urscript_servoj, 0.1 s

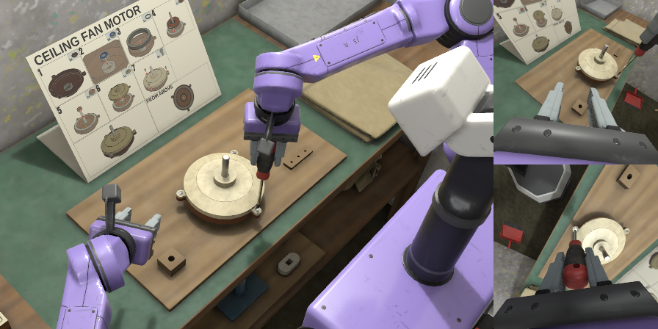R joints 136 38 61 117 92 94 -94, 415 -119 1048, 4 -4 -100, 74 67 0, 33. L joints 74 77 106 127 91 45 -29, 482 132 1027, 40 -73 -56, -88 -48 1, 42. Torso joints 730. Base. Camera -27 532 1924, 39 -53 -75, -74 -66 8
servoj([2.3745, 0.6580, 1.0640, 2.0370, 1.5983, 1.6462, -1.6395]) # right
rq_move(165) # right
servoj([1.2986, 1.3387, 1.8520, 2.2238, 1.5942, 0.7787, -0.5139]) # left
rq_move(142) # left
set_torso([0.730])
set_base([0.000, 0.000, 0.0000])

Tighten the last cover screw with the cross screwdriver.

servoj([2.3718, 0.6707, 1.0704, 2.0465, 1.5922, 1.6360, -1.9896]) # right
rq_move(255) # right
set_base([0.000, 0.000, 0.0004])
